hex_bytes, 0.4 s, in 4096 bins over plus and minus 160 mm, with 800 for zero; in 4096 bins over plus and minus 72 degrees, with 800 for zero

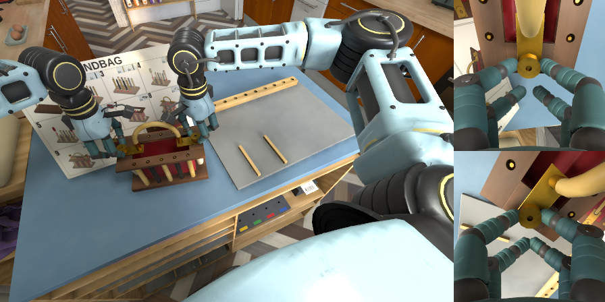R -72 414 365, 0 100 0, -76 0 65, 19, tips 19 -16 131, 19 18 131, -19 6 128, -19 -5 128. L -288 415 308, 0 100 1, 22 1 -98, 21, tips 18 18 131, 19 -20 131, -19 -11 130, -19 12 130. Base. Head -31 54. Camera 559, 0 81 59, 100 0 0

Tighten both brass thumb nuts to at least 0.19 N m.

80E7C07FD80280399BFB380188379080075773880075775180089F74C800800800800800800F9680172A76D80093C6F58009217158006DF717800800800800800
